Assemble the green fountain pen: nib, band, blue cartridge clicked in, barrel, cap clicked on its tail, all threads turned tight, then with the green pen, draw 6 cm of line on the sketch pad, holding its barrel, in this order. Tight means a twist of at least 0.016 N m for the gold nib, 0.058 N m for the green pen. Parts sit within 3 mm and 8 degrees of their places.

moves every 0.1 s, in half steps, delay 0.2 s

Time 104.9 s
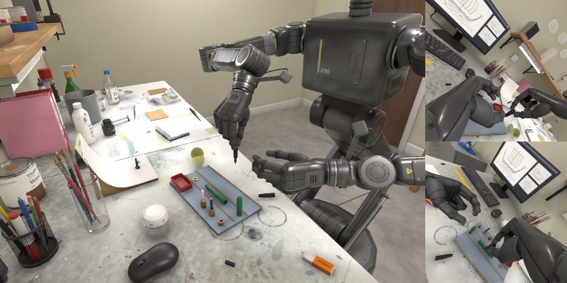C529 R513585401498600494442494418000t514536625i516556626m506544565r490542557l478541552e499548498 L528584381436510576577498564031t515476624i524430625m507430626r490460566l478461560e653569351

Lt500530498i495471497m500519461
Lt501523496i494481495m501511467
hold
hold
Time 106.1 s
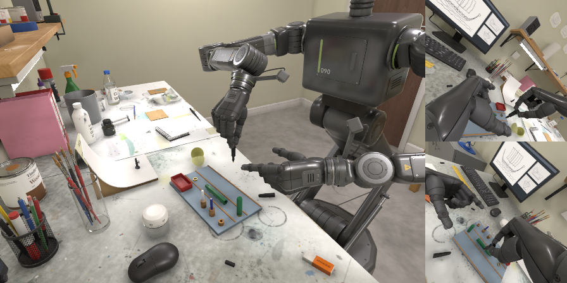C529 R510585404498600494442494418000t515536625i516556626m506544565r490542557l478541552e498548502 L526585380438520576577499564060t515504624i515402626m506457575r490460566l478461560e650563349

R456494564 L458510501453504466500t500487500i500512500e407380492
R451496570504500499500 L453512501450504463500t500488500i500512500e396378507
R447494575504500499500 L448514503445504461500t500490500i500511500e381378526
R445494576504500499500 L445514502444502459500t500491500i500512500e375384543
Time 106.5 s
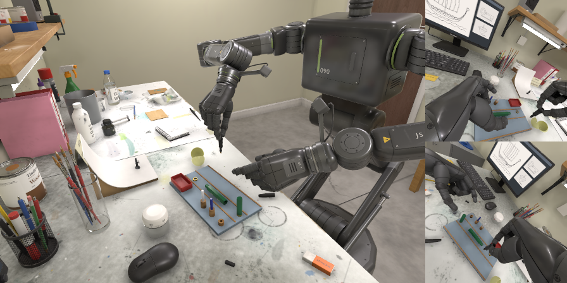C529 R502584415498600496443495418000t515536625i516556626m506544565r490542557l478541552e497547514 L518589380447551567578499562037t515488624i515416626m506457575r490460566l478461560e635542344

R445494576504500499500e509488576 L447514501444502459500t500492500i500512500e381410553
R447496575e512486572 L447514501445502461500t500491500i500506500e389450557
R447492575504500499500 L446514505445504461500t500497500i500505500e392480560
R451498574t500508497 L449522506447504460500t500496500e389492570
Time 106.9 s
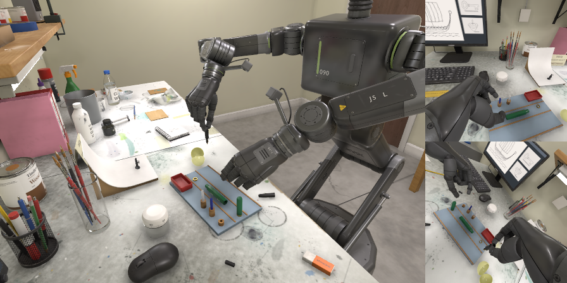C529 R491584429499600498442498418000t515536625i516556626m506544565r490542557l478541552e497546528 L508594378466583544579500561018t515477624i515431626m506457574r490460566l478461560e613522350

R463494550 L453524505452504463500t500497499i500506499m500499499
R484496525502500499500 L458528503456502469500t500499500i500502500m500499500e410516568
R500498504 L475542503471502479500t500499500e438538545
L489550500486500490500e467550519
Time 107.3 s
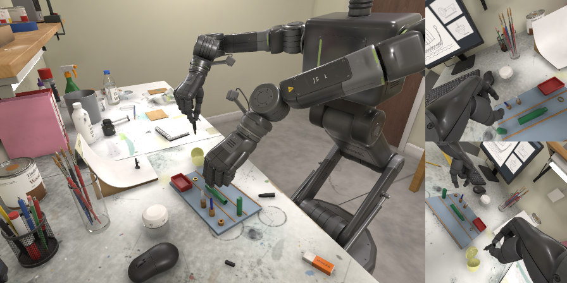C529 R481583442500600500442500418000t515536624i516557626m506544565r490542557l478541552e500543541 L499598378491599513581500558010t515471624i515435626m506457574r490460566l478461560e593518363

L499538498e485536506
R504496499 L502520499e497522499
hold
hold
